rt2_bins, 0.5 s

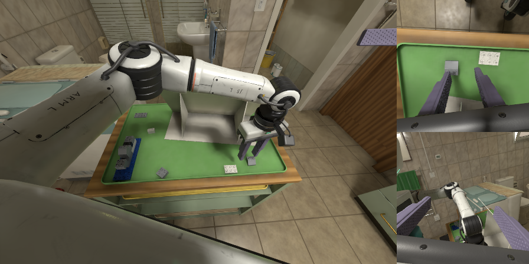R 436 -206 448, -3 100 -7, 94 1 -34, 128. L 436 -93 66, -1 -1 -100, -50 86 0, 48. Base. Head 15 50. Camera 144 20 498, 62 17 -77, 26 -97 0

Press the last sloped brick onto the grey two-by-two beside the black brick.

0 128 128 128 128 128 128 0 132 109 117 129 126 99 160 128 128 128 128 128
